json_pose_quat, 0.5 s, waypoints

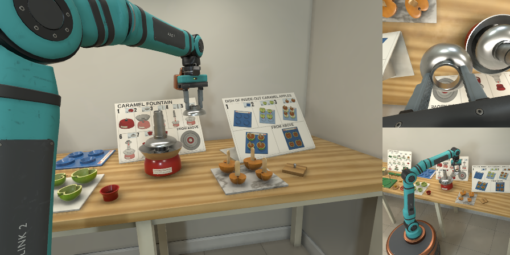R 749 8 252, 0 0 -100, -77 64 0, 47. Base. Camera 34 -339 337, 87 44 -21, 44 -90 -6
{"arm": {"position": [0.749, 0.008, 0.252], "rotation": [0.000, -0.423, 0.906, -0.002], "gripper": 0.047}, "base": [0.000, 0.000, 0.000]}

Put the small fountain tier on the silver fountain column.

{"arm": {"position": [0.676, 0.092, 0.309], "rotation": [0.000, -0.423, 0.906, -0.001], "gripper": 0.037}}
